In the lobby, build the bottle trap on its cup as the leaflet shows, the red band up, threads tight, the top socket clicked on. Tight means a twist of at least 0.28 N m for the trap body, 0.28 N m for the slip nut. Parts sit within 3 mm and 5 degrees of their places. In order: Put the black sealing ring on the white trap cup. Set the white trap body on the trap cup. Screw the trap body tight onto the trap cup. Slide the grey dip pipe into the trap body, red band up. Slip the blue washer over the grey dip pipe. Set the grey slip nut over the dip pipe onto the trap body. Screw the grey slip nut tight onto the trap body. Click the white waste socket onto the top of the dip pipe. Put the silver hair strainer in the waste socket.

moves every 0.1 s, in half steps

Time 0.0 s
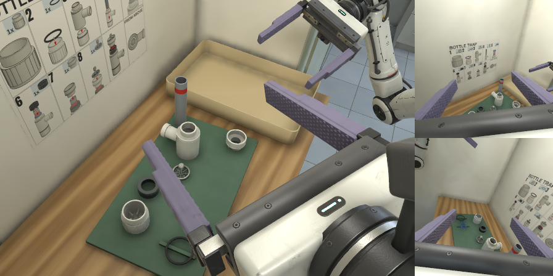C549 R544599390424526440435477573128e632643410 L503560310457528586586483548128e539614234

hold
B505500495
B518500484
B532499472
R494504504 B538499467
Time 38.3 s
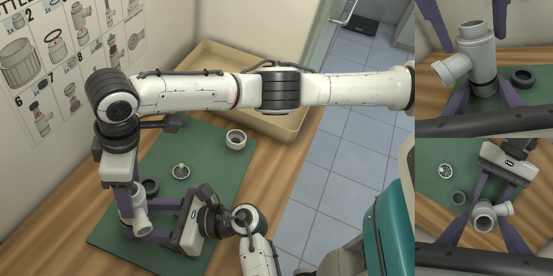C549 R470647338499600500512500401072e537599368 L468671339412542523525500597058e540646249

R500500500500396500500
R500500502500398500500e497488508
R500500500500398500500
R500498500500396500500
R500500500500396500500
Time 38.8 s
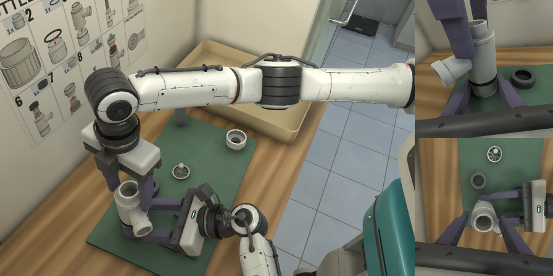C549 R470647338500600499590500456072e536596369 L468671339412542523525500597058e540646249

R500500500500396500500
R500500500500396500500
R500500500502396500500
R500500500500396502500
R500500500500396500500
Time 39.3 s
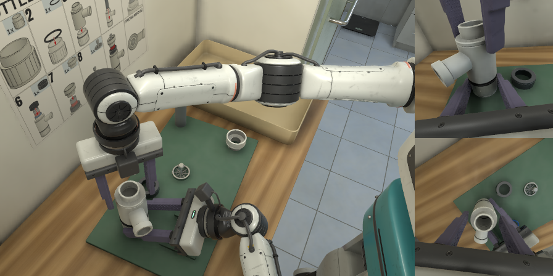C549 R470647338500600500590500543072e536595370 L468671339412542523525500597058e540646249

R500500502500396500500e500488506
R498498498500396500500
R500500500500396500500
R500500498500404500500
R500500500500440502500
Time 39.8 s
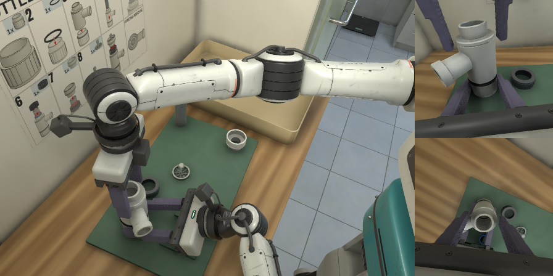C549 R470647338500600500505500600072e536593371 L468671339412542523525500597058e540646249

hold
R500500500500498500500
R498500500500500500483
hold
hold
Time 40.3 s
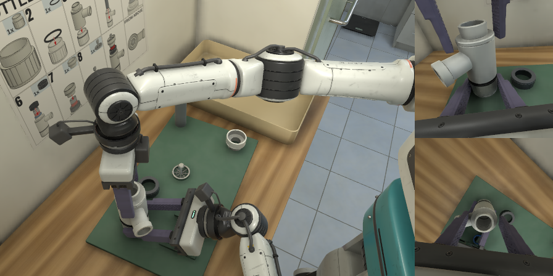C549 R470647338499600500495500600072e536593371 L468671339412542523525500597058e540646249

hold
hold
hold
R500500500500508500493
R500500500500546500504
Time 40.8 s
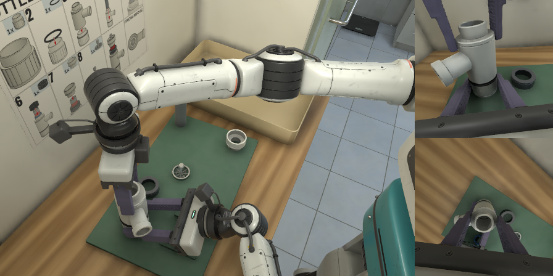C549 R470647338499600500498500600059e536593371 L468671339412542523525500597058e540646249

R500500500500584500500
R502500500498600500500
R502500500498604500500e498500502
R500500500498604500500
R500500498498604500500
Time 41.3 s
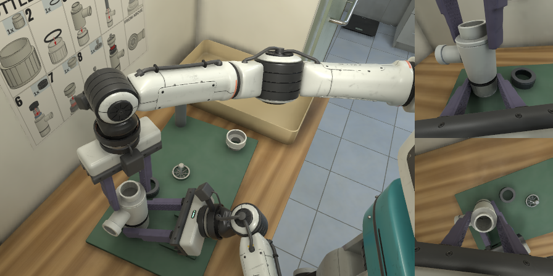C549 R470647338499600500584500555059e536594371 L468671339412542523525500597058e540646249

R500500498498604500500
R500500498498604500500
R500500500498604500500
R500500500500604500500
R500500500500604500500
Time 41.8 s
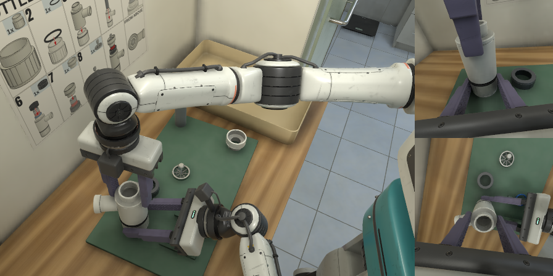C549 R470647338500600500591500459059e536596369 L468671339412542523525500597058e540646249

R500500500500604500500
R500500500500604500500e502504498
R500500500500604500500
R500500500498602500500
R500500500498602500500
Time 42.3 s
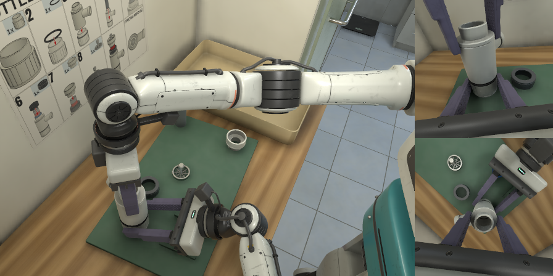C549 R470648338500600500515500401059e537598368 L468671339412542523525500597058e540646249

R500500500500604500500
R500500498500604500500
R500500500498604500500e498502498
R500500500498604500500
R500500500500604500500
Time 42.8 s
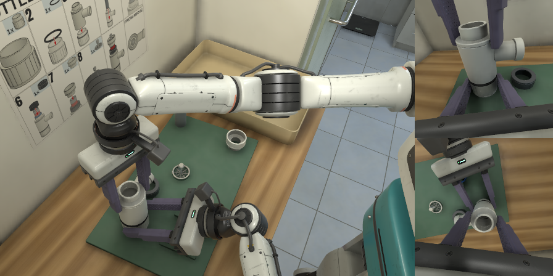C549 R470648338500600500425500434059e537600366 L468671339412542523525500597058e540646250

R500500498500604500500
R500500500500604502500
R500500500498604502500
R500500500498604500500
R500500500500604500500
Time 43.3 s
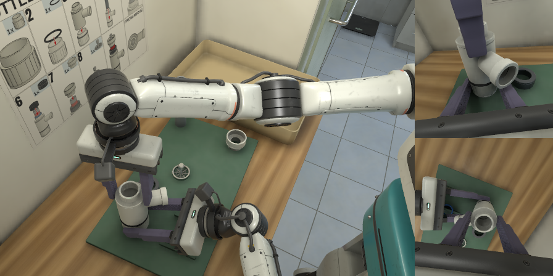C549 R470648338500600500404500528059e537602364 L468671339412542523525500597058e540646250

R500500500500604500500e500504496
R500500500500596500500 L500500500
R500500500500560500500
hold
hold
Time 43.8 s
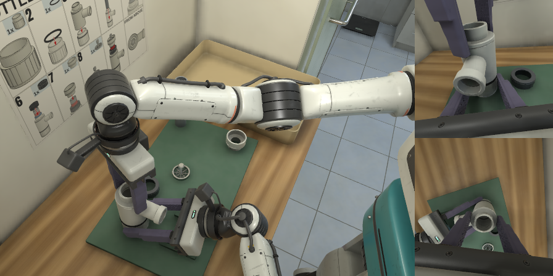C549 R470648338500600500434500575059e537603362 L468671339412542523525500597058e540646249

hold
R500500500500500500513
hold
hold
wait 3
R500500500500478500500
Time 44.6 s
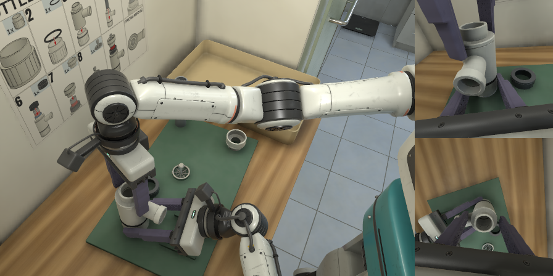C549 R470648338500600500434500575072e537603362 L468671339412542523525500597058e540646249

R500500500500438500500
R500500500500410500500
R500500500500402500500
R500500500500402500500
R500500500500402500500
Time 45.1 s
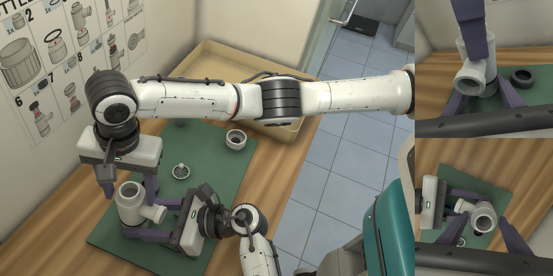C549 R470648338500600500400500506072e537602364 L468671339412542523525500597058e540646249

R500500500500402500500
R500500500500402500500e497488512
R500500500500402500500
R500500502500402500500
R500500500500402500500
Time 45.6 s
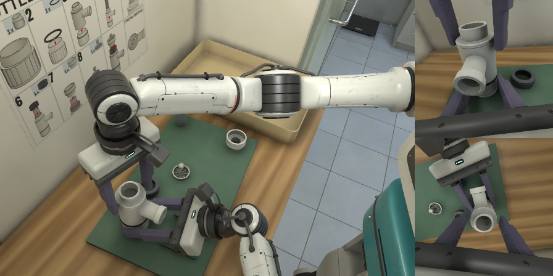C549 R470648338499600500437500423072e537600367 L468671339412542523525500597058e540646249

R500500500500402500500
R500500500500402500500
R500500500500402500500
R500498500500402500500
R500500500500402500500
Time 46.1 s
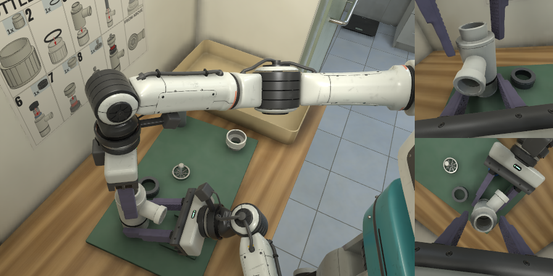C549 R470648338500600499526500403072e537599368 L468671339412542523525500597058e540646249

R500500500502402500500
R500500500502402500500
R500500500500402500500e499486510
R500500500500402500500
R498498500500426500500
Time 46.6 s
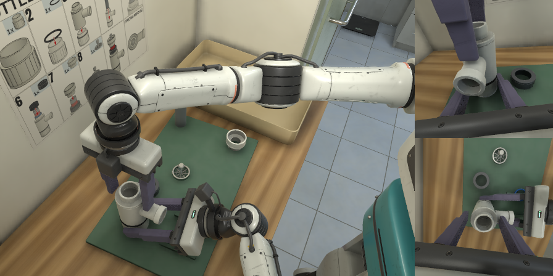C549 R470648338500600500593500464072e536596370 L468671339412542523525500597058e540646249

R500500500500466500500
hold
hold
R500500500500500500483
hold
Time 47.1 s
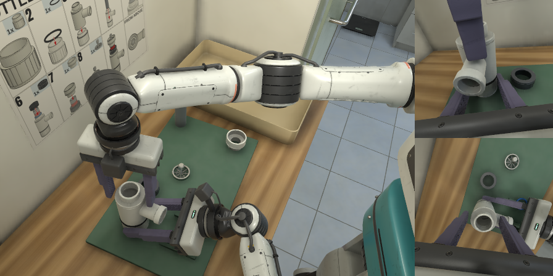C549 R470648338500600500598500479072e536596370 L468671339412542523525500597058e540646249

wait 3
R500500500500500500495
R500500500500500500494
hold
R500500500500524500500
R500500500500568500500
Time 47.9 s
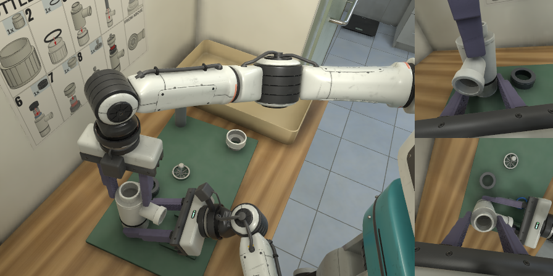C549 R470648338500600500596500472058e536596370 L468671339412542523525500597058e540646249

R500500500500598500500
R500500500500604500500
R500500500498606500500
R500500500498606500500
R500500500500606500500
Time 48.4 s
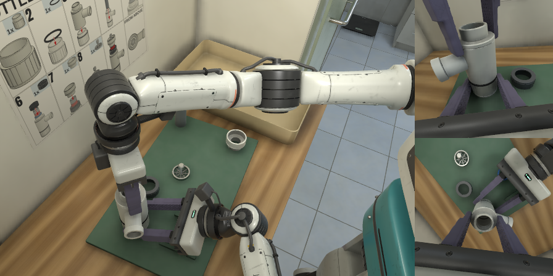C549 R470648338499600500539500408058e537598368 L468671339412542523525500597058e540646250

R500500498500606500500
R500500498498606500500e500504498
R500500500498606500500
R500500500498606500500
R500500498498606500500
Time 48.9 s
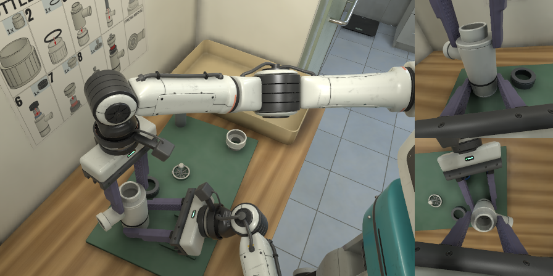C549 R470648338500600500442500418058e537600366 L468671339412542523525500597058e540646250

R500500498498606500500
R500500498498606500500
R500500500500606500500
R500500498500610502500e500508496
R498502500500590502500
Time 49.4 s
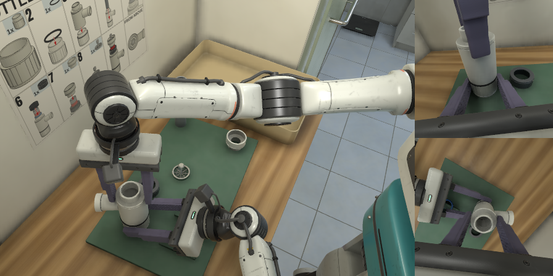C549 R470648337500600500401500514059e537602364 L468671339413542525527500596058e540646248

R500502504500544500500
L498500496500494500500
hold
R500502500500506500504
hold
hold
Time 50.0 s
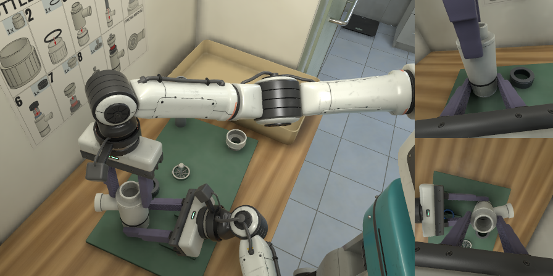C549 R470648338500600500405500531059e537602364 L468671339413542525528500596058e540646248

R500502500500506500513
hold
hold
hold
R500498500500476500500
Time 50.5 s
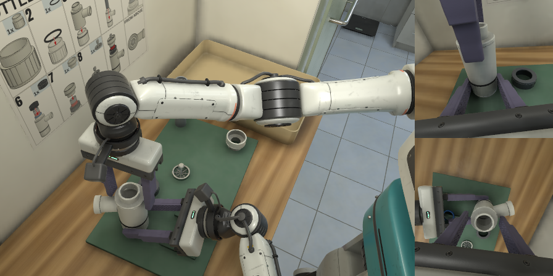C549 R470648338500600500405500531072e537603364 L468671338412542523525500597058e540646249

R500496500500436500500
R498496500500410500500
R500498500500402500500
R500498500500402500500
R500496500500402500500
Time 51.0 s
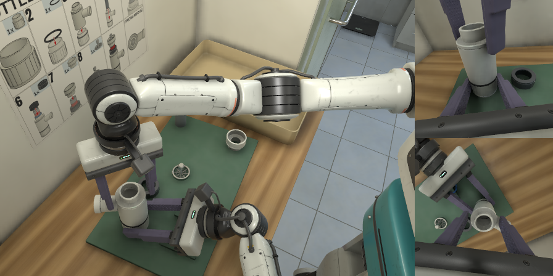C549 R470647338500600500415500448072e537601365 L468671339412542523525500597058e540646249

R500498500500402500500
R500498500500402500500e499488512
R500498502500400500500
R500496500500400500500
R500496500500402500500
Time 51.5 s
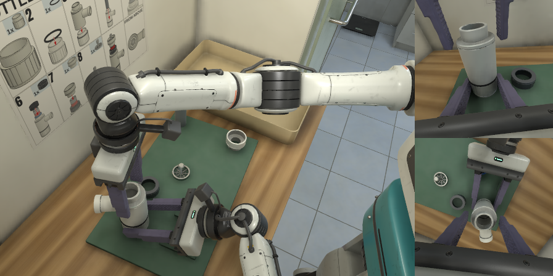C549 R470647338499600500493500400072e537598368 L468671339412542523525500597058e540646249

R500498500500402500500
R500498500500402500500
R500498500500402500500
R500496500500400500500
R500496500500400500500
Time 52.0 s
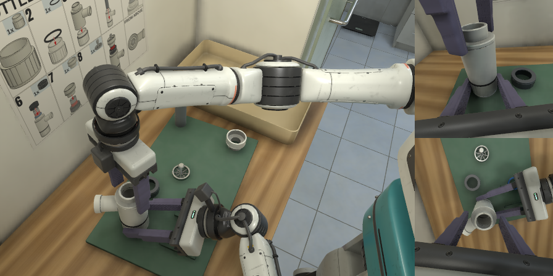C549 R470646338500600499571500429072e536596369 L468671339412542523525500597058e540646249

R500498500502402500500
R500498500502402500500e502488506
R500498500500400500500
R500496500500402500500
R500498500500402500500
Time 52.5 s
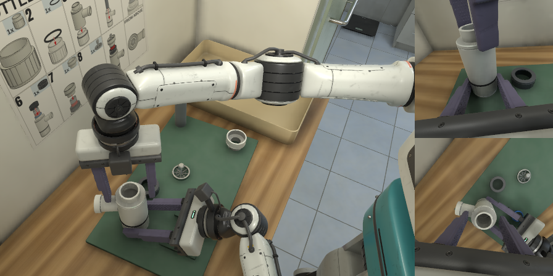C549 R470645338500600500597500525072e536594369 L468671339412542523525500597058e540646249

R500498500500400500500
R500498500500402500500
R500496500500402500500
R504494498500424502500
R515490493502464504500
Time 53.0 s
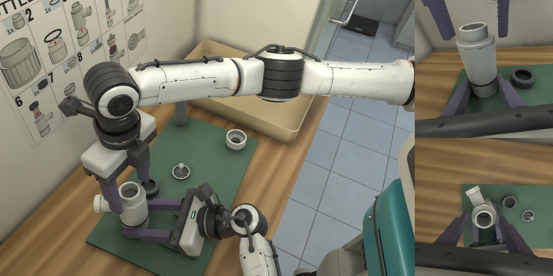C549 R471644337499600500548500588072e536593371 L468671339412542523525500597058e540646249

R523488488505492510500e507510537
R532490482512500521500e510514547
R539488483516500527482e512510549
R541478489516502529500e512488549
R535458511512502525500e512456551
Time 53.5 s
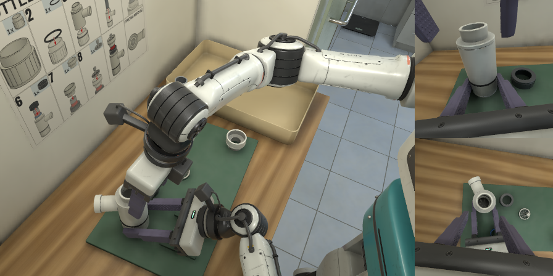C549 R480639334476596512547500588072e539594383 L468671339412542523526500597058e540646249

R525434542511502519500e518436556 Le500500498
R516426572509502515500e527430564
R515438589507504513500e540434575
R516456600507504511500e548456578
R518468604507502511500
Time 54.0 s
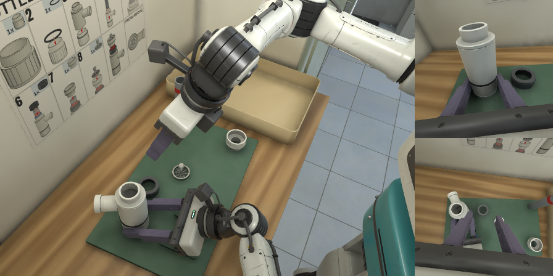C549 R485624354463591520549500587054e548578403 L468671339412542523526500597058e540646249

R518478606509502513500
R517486608509504515500
R519496610509504513500
R519500610509502513500
R517506608509502513500
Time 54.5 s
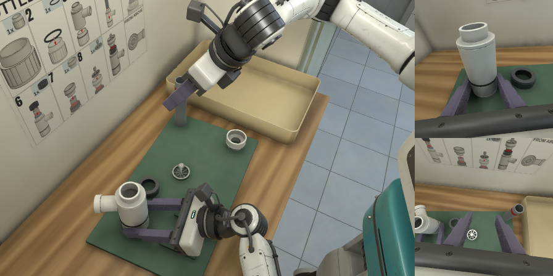C549 R491621387451582529551500586054e567580423 L468671339412542523526500597058e540646249

R517510608509504513500
R518522602509504513500
R517538594509502515500
R512542575507502513500
R508534551505502508500
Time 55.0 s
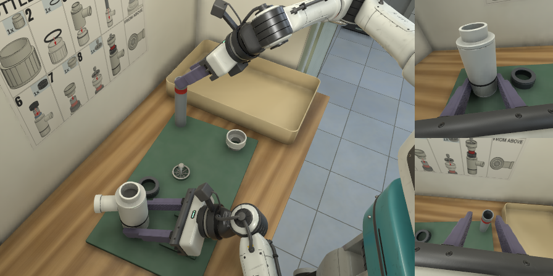C549 R495630412442574536553501585054e590587435 L468671339412542523525500597058e540646249

R504520526
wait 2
R500500500
hold
R498506502
R492516505
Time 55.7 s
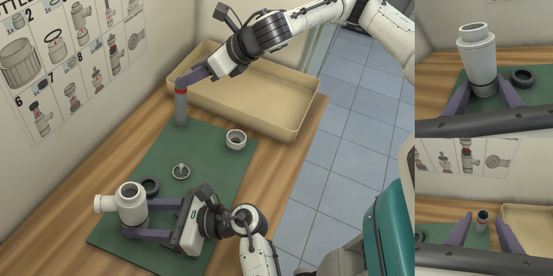C549 R495632414442573536553500585054e593588436 L468671339412542523525500597058e540646249

R485528509
R481540511
R481540511
R483532509
R490520505
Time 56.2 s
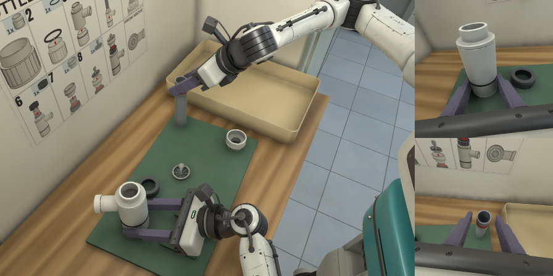C549 R490641416442573536553500585054e591591435 L468671339412542523525500597058e540646249

hold
hold
hold
R500498500500502500460
R500500500500502500460
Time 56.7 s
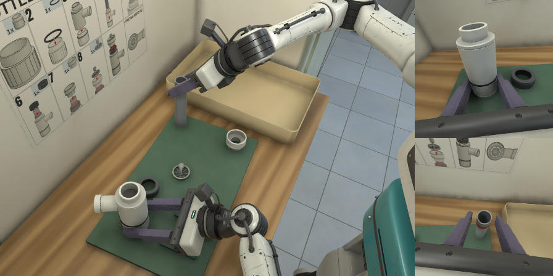C549 R490642417442573537554500584054e591591435 L468671339412542523525500597058e540646249

R498500500502500500460
hold
R500500500500500500500
R502500500500500500467
hold
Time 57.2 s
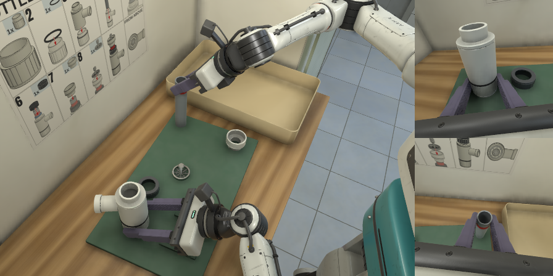C549 R490642417442573537554500584030e590591435 L468671339412542523525500597058e540646249

R500500500
R500492500
R498478498
R496452494500498500500
R495428486498492500500
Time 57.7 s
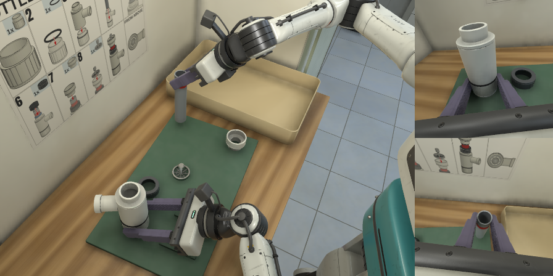C549 R489634416442573536553500585030e590590435 L468671339412542523525500597058e540646249

R494410479498490500500
R494402475500488500500
R491402467502488500500
R486408455500488500500
R481424440500488500500e457464481
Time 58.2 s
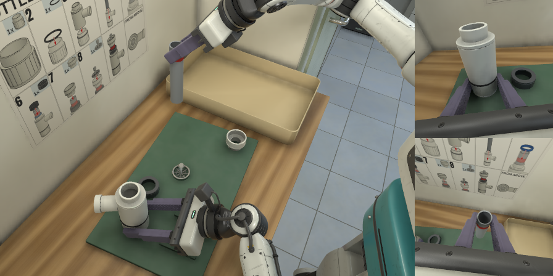C549 R487608406438573529542500591030e585582433 L468671339412542523525500597058e540646249

R476444422500488500500
R473464410500488500500
R472482401500488502500
R472494399500488502500
R472500397500488500500
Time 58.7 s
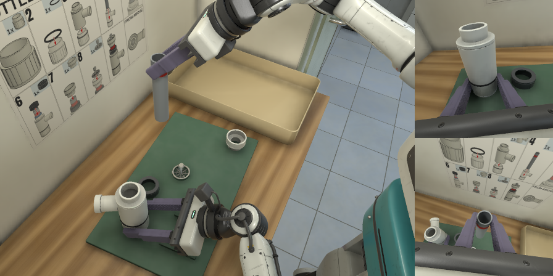C549 R479602380435573522532500595030e568576423 L468671339412542523525500597058e540646249

R470500397500488500500
R470500399500488500500e444484445
R472500399500488500500
R474498400498488502500
R474504402498488502500
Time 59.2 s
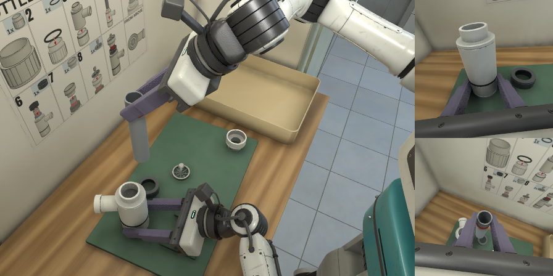C549 R472602354433573515522500597030e553573407 L468671339412542523525500597058e540646249

R474510404500488500500
R476514420500490500500
R484512445500492502500
R492508471
hold
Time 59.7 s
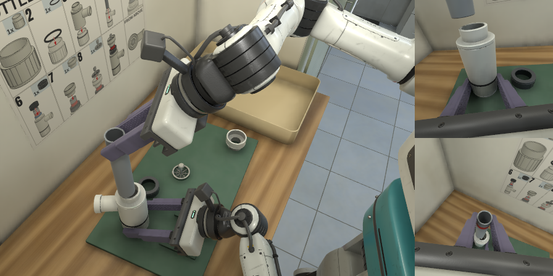C549 R467605336432573510515500599030e545573395 L468671339412542523525500597058e540646249

R500500498
R500500500
hold
R502502506
R505506516
R505510518
R501512510
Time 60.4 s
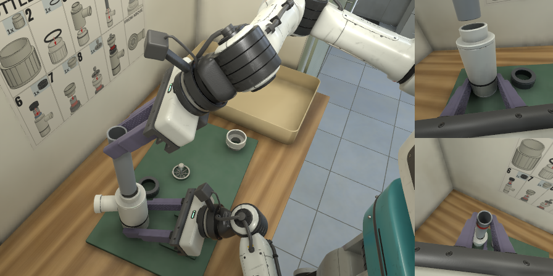C549 R468606338432572510514500599030e546574397 L468671339412542523525500597058e540646249

R500514502
R500514500
R500518500
R500524500
R500538500
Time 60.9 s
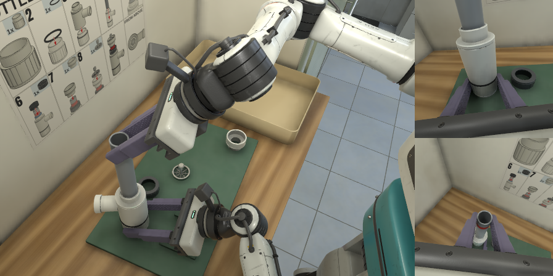C549 R468611338432573510515500599030e546577398 L468671339412542523525500597058e540646249

R500556500
R500570500
R500576500
R500572500
R500560500
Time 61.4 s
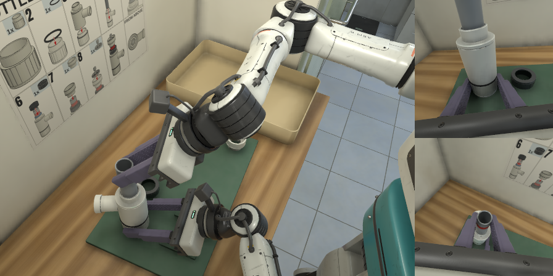C549 R468627338432573510515500599030e546586399 L468671339412542523525500597058e540646249

R500544500
R502530500e500508500
R502518500
R500506500
hold
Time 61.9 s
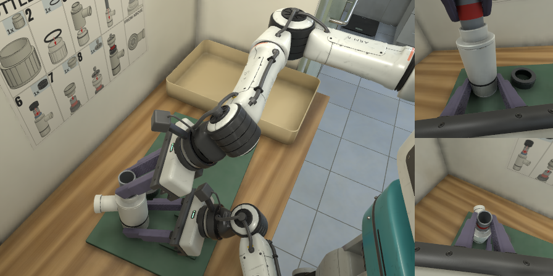C549 R468637338432573510515500599030e546589400 L468671339412542523525500597058e540647249

hold
R500500500500500500520 L500500500500500500520
hold
hold
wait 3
R502498500 L502498500
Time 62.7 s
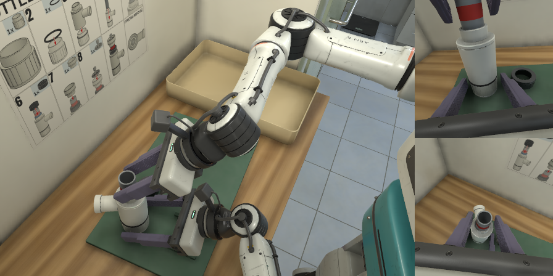C549 R468637338432573510515500599050e546589399 L468671339412542523525500597078e540647249

R510488499 L516492497
R522474500 L533484493
R541458513 L559472485
R552448532 L580464478500500500480
R545456562 L584468483496506494500
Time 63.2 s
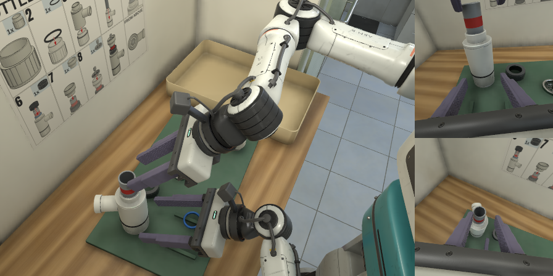C549 R476628342432572510514500599050e549585405 L480665336413542524526500597078e543649246

R533468589 L577476492493512487500
R526476600 L566488501491518481500
R526476600 L560494507490524477500
R526476596 L558496507490526477500
R523478590 L554498506490524477500
